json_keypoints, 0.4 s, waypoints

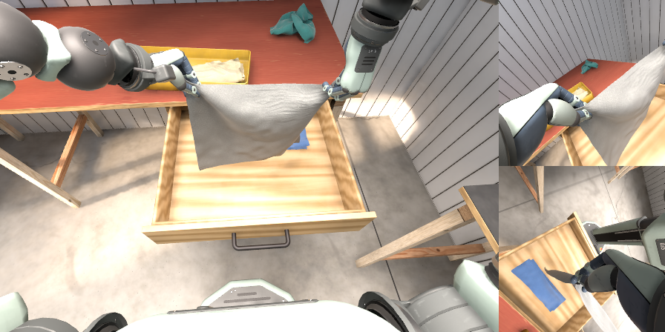R 497 -205 1081, 58 19 -80, -81 -2 -59, 0, tips 11 45 101, 17 34 102, 3 45 106, -11 38 102. L 497 72 1082, 5 -43 -90, -97 19 -14, 0, tips 12 -37 104, 18 -42 105, 3 -39 106, -11 -38 102. Base. Head -4 58. Camera 123 -5 1399, 53 -4 -85, -7 -100 0
{"right": {"points": [427.9, -227.2, 1176.9, 505.1, -204.6, 1087.2, 488.9, -205.1, 1075.4], "thumb": [11.2, 44.7, 100.7], "index": [17.2, 34.3, 102.3], "middle": [2.5, 45.1, 106.3], "ring": [-10.7, 38.0, 102.2]}, "left": {"points": [491.7, 124.0, 1190.3, 487.7, 73.9, 1080.9, 507.1, 70.0, 1083.8], "thumb": [12.5, -36.8, 104.3], "index": [18.4, -42.0, 105.5], "middle": [3.5, -39.2, 105.8], "ring": [-11.0, -38.5, 102.2]}, "base": [0.0, 0.0, 0.000], "head": [-0.071, 1.011]}

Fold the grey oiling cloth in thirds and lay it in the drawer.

{"right": {"points": [428.7, -227.4, 1155.4, 505.1, -204.6, 1065.2, 488.9, -205.1, 1053.5], "thumb": [18.5, 71.0, 80.3], "index": [14.6, 17.0, 90.7], "middle": [4.0, 30.6, 98.7], "ring": [-10.6, 38.7, 102.2]}, "left": {"points": [491.7, 123.9, 1166.4, 487.7, 73.9, 1056.9, 507.1, 70.0, 1059.8], "thumb": [19.1, -75.0, 77.2], "index": [14.3, -17.4, 91.6], "middle": [4.7, -25.6, 97.1], "ring": [-10.9, -38.7, 102.2]}, "base": [0.0, 0.4, 0.000]}
